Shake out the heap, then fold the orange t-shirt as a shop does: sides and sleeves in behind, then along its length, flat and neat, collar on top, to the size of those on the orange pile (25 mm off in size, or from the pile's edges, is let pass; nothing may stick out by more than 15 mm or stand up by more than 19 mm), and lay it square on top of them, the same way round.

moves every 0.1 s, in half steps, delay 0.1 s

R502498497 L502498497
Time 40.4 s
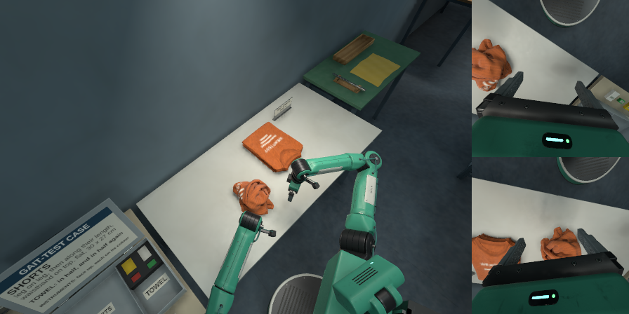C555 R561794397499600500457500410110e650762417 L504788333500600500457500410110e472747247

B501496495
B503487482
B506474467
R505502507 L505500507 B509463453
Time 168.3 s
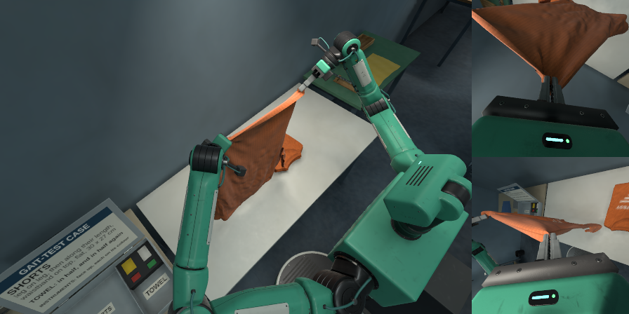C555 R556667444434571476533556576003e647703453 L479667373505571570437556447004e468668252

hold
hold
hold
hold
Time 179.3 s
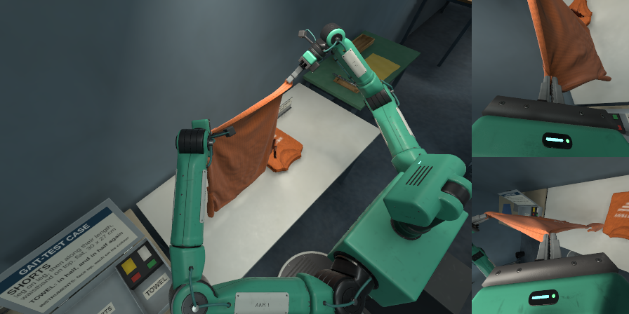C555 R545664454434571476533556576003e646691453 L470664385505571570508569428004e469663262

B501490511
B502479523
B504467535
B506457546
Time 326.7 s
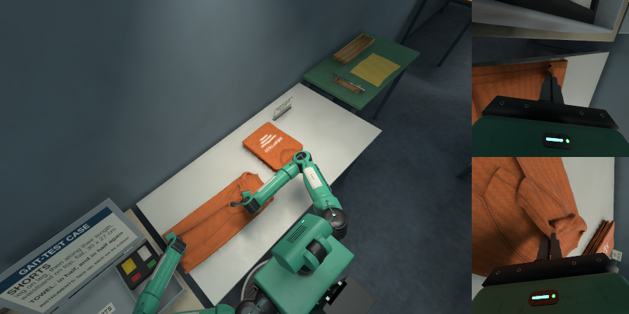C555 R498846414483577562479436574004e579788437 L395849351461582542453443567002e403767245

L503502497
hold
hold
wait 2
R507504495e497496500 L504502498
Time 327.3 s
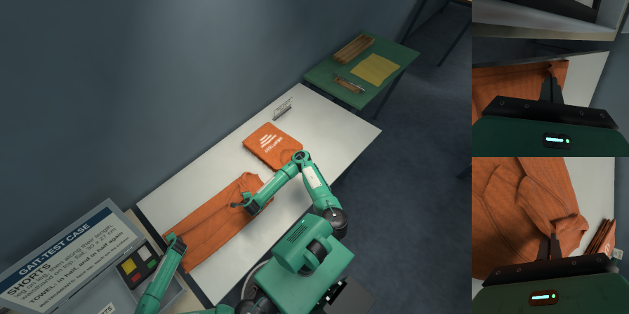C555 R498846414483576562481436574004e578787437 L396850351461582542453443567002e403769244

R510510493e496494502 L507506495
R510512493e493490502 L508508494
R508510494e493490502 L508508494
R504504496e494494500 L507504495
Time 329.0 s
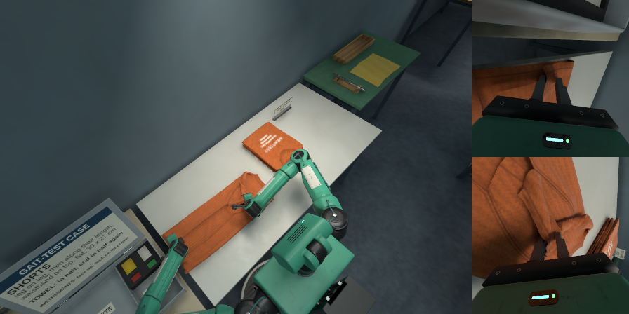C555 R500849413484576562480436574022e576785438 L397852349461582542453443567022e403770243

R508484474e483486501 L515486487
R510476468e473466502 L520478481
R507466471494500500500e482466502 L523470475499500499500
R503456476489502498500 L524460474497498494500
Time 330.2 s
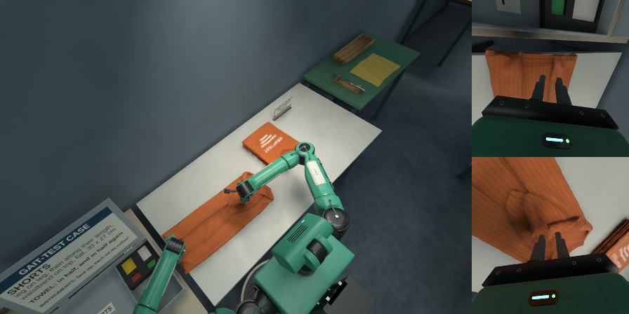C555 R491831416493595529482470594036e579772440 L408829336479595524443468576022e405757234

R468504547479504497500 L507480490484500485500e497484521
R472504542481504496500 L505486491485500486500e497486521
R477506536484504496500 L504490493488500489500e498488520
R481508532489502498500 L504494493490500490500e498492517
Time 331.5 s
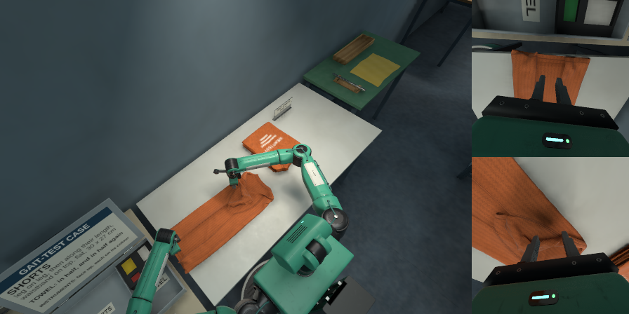C555 R481833430498600507486493599047e575775439 L409825333494600507440491580022e404753239

R500502503499502501500
R499504504499504501500
R499508507499504504500
R497512509499506504500
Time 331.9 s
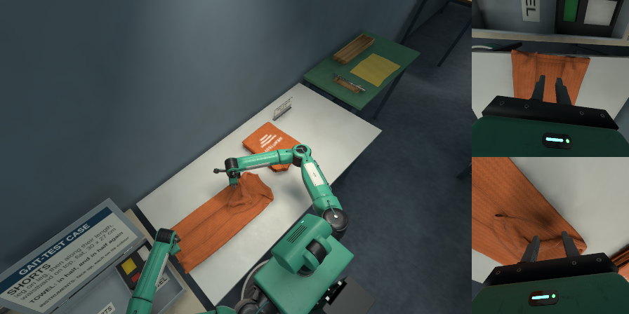C555 R480835431497600506488494599047e575776439 L409825333494600507440491580022e404753239

R499514510497508506500
R498516511496508507500
R499520513496508507500
R501522514496510507500
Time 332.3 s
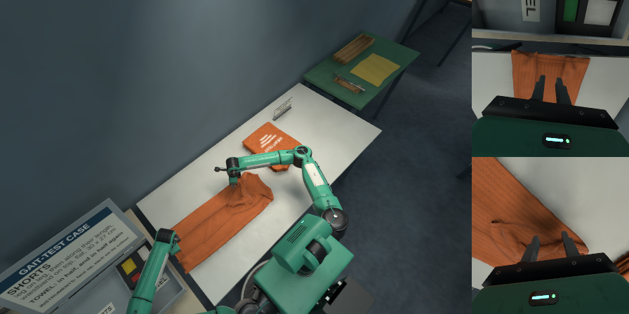C555 R479839434492600503495496600047e577779439 L409825333494600507440491580022e404753239

R503524514495512509500
R508526512496512507500
R509528511496508507500
R513532509497504506500e513514498
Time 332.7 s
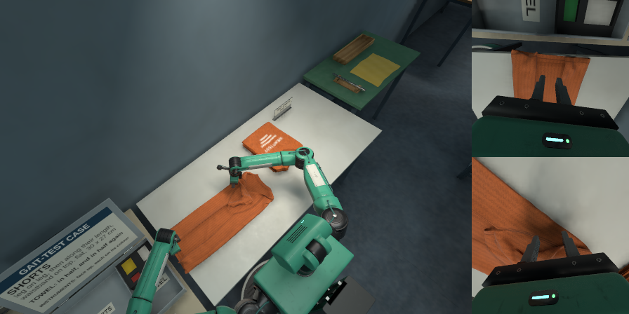C555 R480845437487599500503500600047e580783439 L409825333494600507440491580022e404753239

R517534511500502503500e513510498
R524526509
R530516506
R540508501
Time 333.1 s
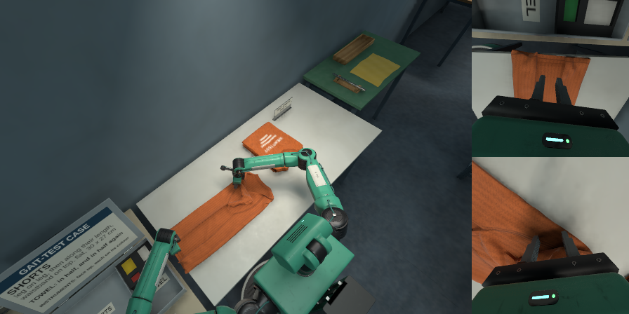C555 R484851439486599501504500600047e585784439 L409825333494600507440491580022e404753239

R548506498
R548504498
R545502498
R545500498
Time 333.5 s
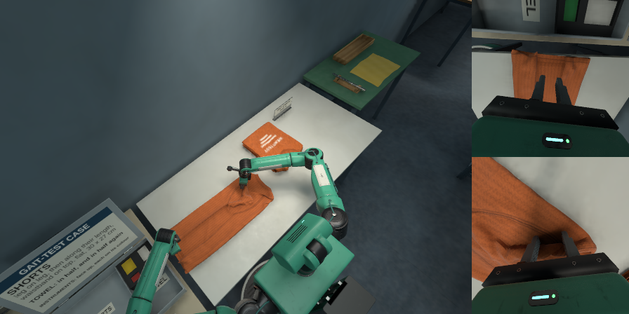C555 R494852439486599501504500600047e595784439 L409824333494600507440491580022e404753239

R545498498
R545498498
R547498497
R545498498
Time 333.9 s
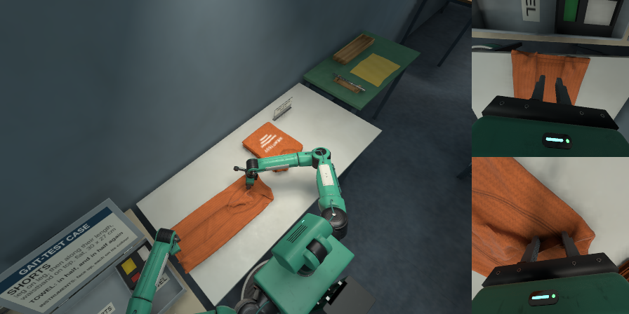C555 R504852439486599501504500600047e605783439 L409825333494600507440491580022e404753239

R540496498
R535486497
R530474497 L501498499
R523468496500496497500
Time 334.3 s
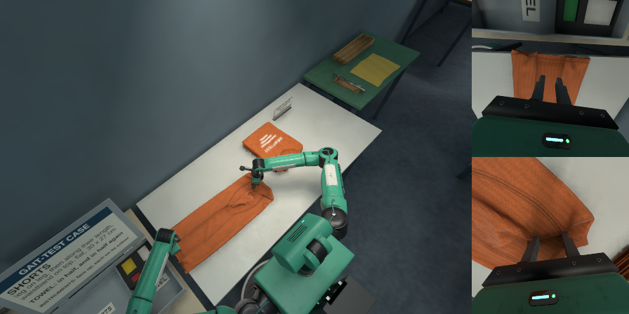C555 R512849439486599501504500600047e613781438 L409824333494600507440491580022e404753239

R514468491501492496500
R507470490501490496500
R507470490501488496500
R507472490500488494500
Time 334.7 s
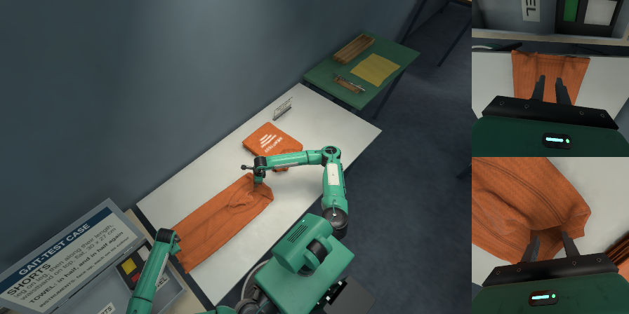C555 R514843437489599501496499600047e614778438 L409824333494600507440491580022e404753239

R501474490500490494500
R498476490500492497500
R498478490501492499500
R500482492501494499500
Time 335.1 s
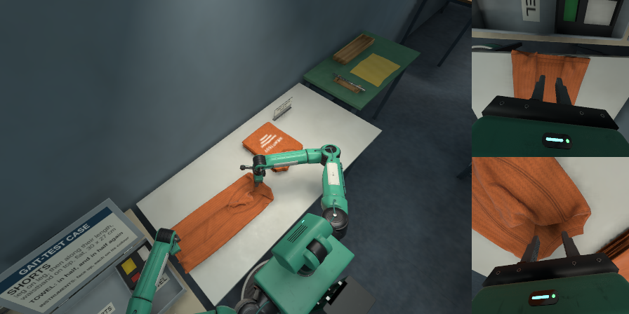C555 R514838435492600500489499599047e612777439 L409824333494600507440491580022e404753239

R498484493500496497500
R497488494
R498492496500498500500
hold
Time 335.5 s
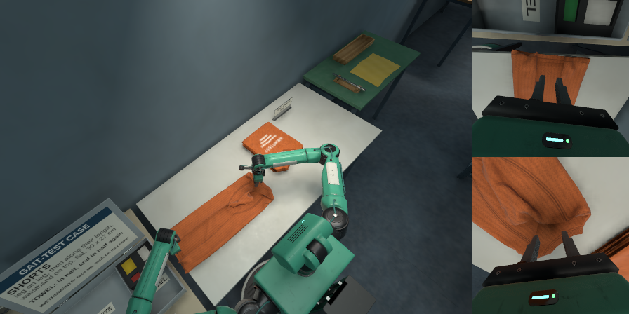C555 R514836434493600500487499599047e611776439 L409824333494600507440491580022e404753239

hold
hold
R500500500500502500503
R497500500
R494498497500504500500e489492503
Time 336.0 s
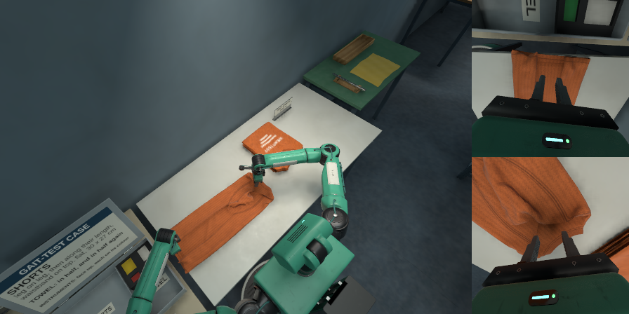C555 R513836434493600500487499599050e611776439 L409824333494600507440491580022e404753239

R490498496500506500500e486494503
R487498496501508501500
R484500496501512501500
R481500496501514501500
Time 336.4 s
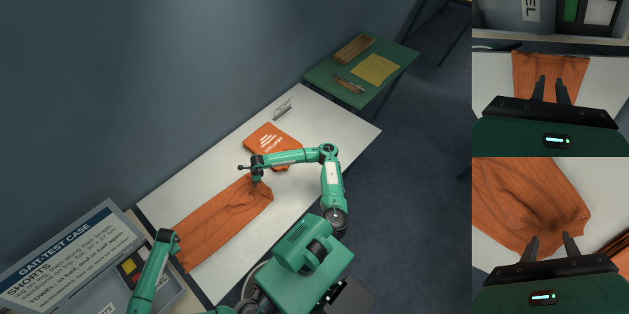C555 R511836433492600501493498600050e608775440 L409824333494600507440491580022e404753239

R480500495501514501500
R477502495501516501500
R477502495500520503500
R476502494500522503500
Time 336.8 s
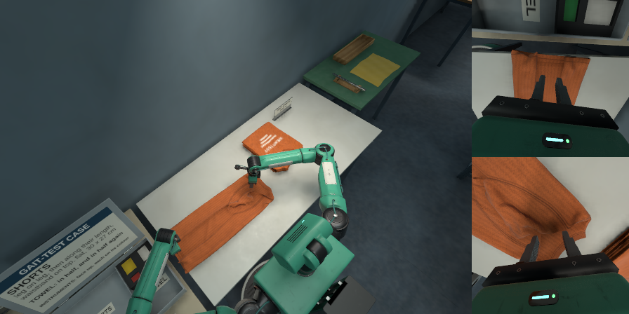C555 R506836433492600503505498600050e603777440 L409824333494600507440491580022e404753239

R474504492502522504500
R474506492503522503500
R476506491501524501500
R476506491502526504500
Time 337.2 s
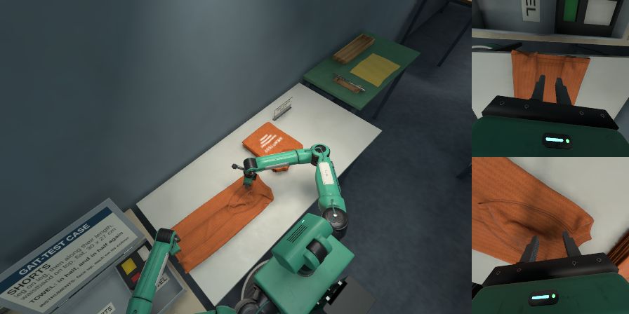C555 R500838431490599505522497597050e597778440 L409824333494600507440491580022e404753239

R477508490502526504500
R478510488502528504500
R477512487502530504500
R477514487502530504500
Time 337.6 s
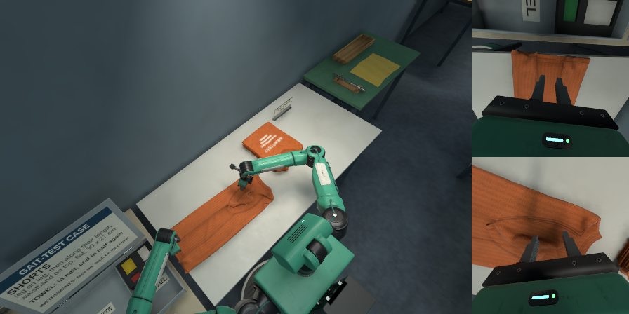C555 R494840429489599508543498590050e592781440 L409824333494600507440491580022e404753239

R480518489503530503500
R484522491503532503500
R491524489503530506500
R504532484502518504500
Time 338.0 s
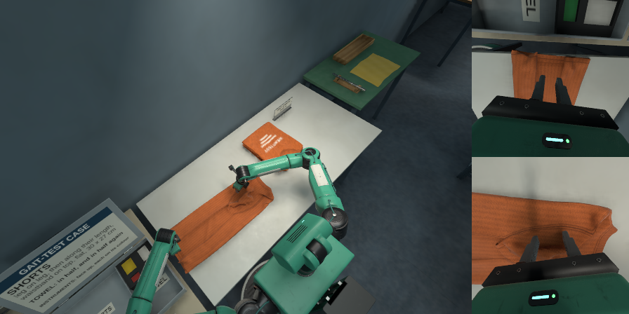C555 R489845427489599512563498577050e587785439 L409825333494600507440491580022e404753239

R515538478e503514497
R524528471
R530510465
R534502458
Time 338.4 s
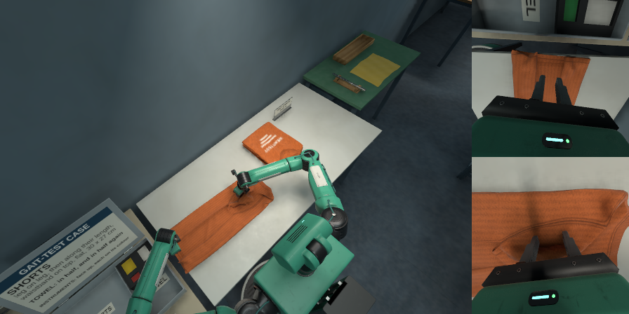C555 R493852422488598513568498574050e590787438 L409825333494600507440491580022e404753239

R536500455
R537500458
R535500456
R534500455
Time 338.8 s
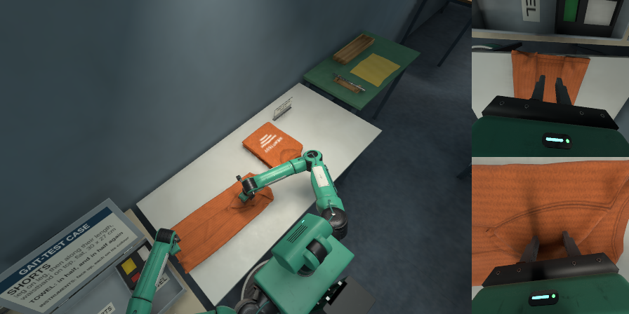C555 R500852412488598513567498574050e594789438 L409824333494600507440491580022e404753239

R535498456
R535498456
R532494459500498500500e506498500
R533484468500490497500
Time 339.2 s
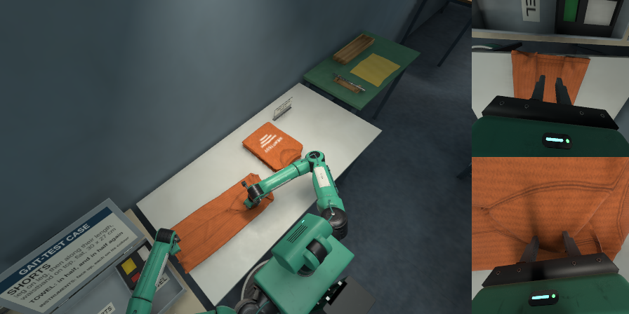C555 R508852402488598513567498574050e597789438 L409824333494600507440491580022e404753239

R532472480500482494490
R529466492498476493490
R527462500497472494475
R520466508496472496500
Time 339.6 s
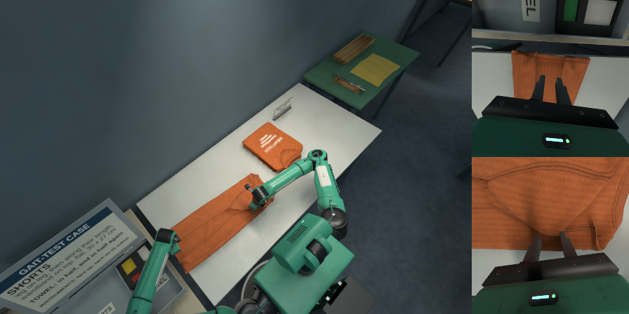C555 R514846399490599511555496583030e601785439 L409824333494600507440491580022e404753239

R516474509496474499500
R515478511496474499500
R513480512496474499500
R513482512496476499500
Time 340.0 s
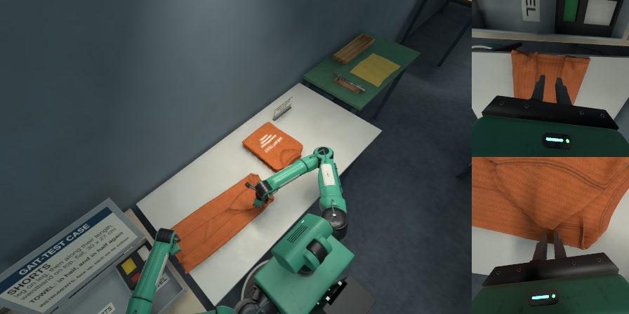C555 R517840401490599506537498593014e607780439 L409824333494600507440491580022e404753239

R515484511497478500500
R513486509497480500500
R512488508497480500500
R510492510499482499500
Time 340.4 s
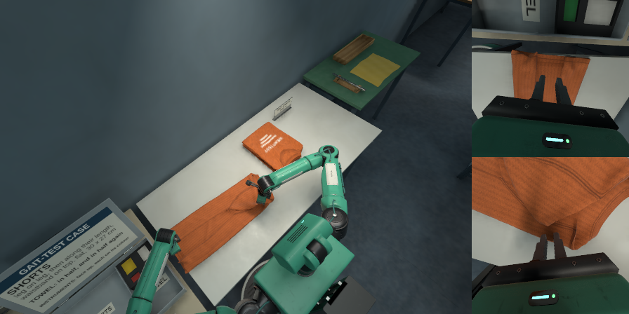C555 R520837404489599502521500598014e612778439 L409824333494600507440491580022e404753239

R512494508499486499500
R510494507497488500500
R510494507497488500500
R509496505500490500500
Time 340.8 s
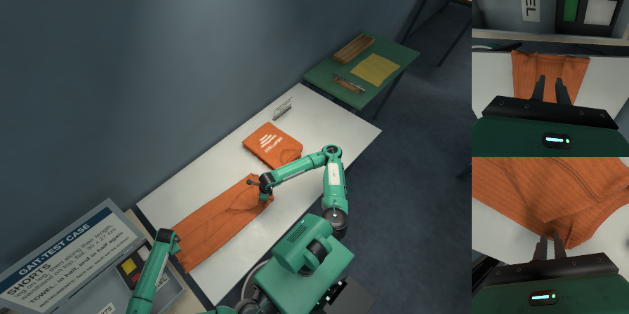C555 R522836406490599499509502600014e616777438 L409824333494600507440491580022e404753239

R506498503500492500500
R504500501
R503498503500498500500
R503498500500498500500
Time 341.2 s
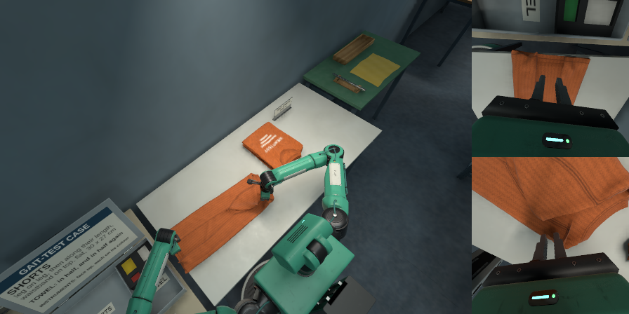C555 R523836407490599498504502600014e617776438 L409824333494600507440491580022e404753239

hold
hold
hold
R500500503500502500520
R499500507499506499500e493494502
